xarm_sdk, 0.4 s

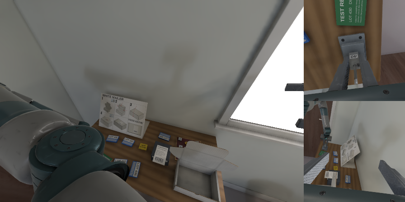R 543 -58 600, -18 93 -33, 95 25 19, 128. L 72 644 60, -12 25 -96, -90 -44 0, 24. Base. Camera 115 63 782, 56 55 -62, 70 -71 0
right.set_servo_cartesian([543.0, -58.5, 600.0, 150.3, -67.7, 132.5])
right.set_gripper_position(850)
left.set_servo_cartesian([71.9, 643.8, 59.6, 179.9, 16.1, -63.8])
left.set_gripper_position(159)
base.move(0.0, 0.0, 0.0)

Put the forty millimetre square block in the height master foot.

right.set_servo_cartesian([542.7, -58.9, 600.1, 150.1, -67.8, 132.7])
left.set_servo_cartesian([71.4, 643.3, 53.6, 179.9, 16.1, -63.7])
left.set_gripper_position(1)
base.move(0.1, 0.1, 0.0)
